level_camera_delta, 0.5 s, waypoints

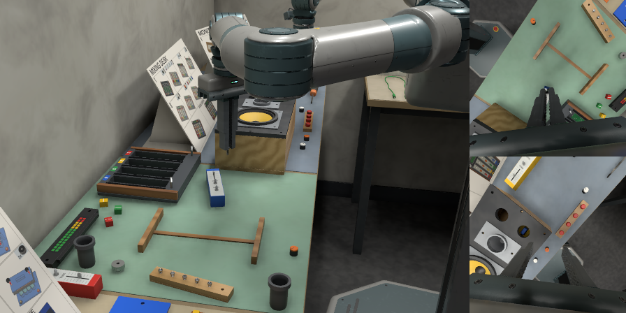R 214 487 1631, 0 100 0, 94 0 34, 67. L -12 480 1104, 0 100 0, -80 0 -59, 7. Base. Camera 1451, 0 42 91, 100 -1 0

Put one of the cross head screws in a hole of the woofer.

R500500501 L505504721501481500493 B500500500
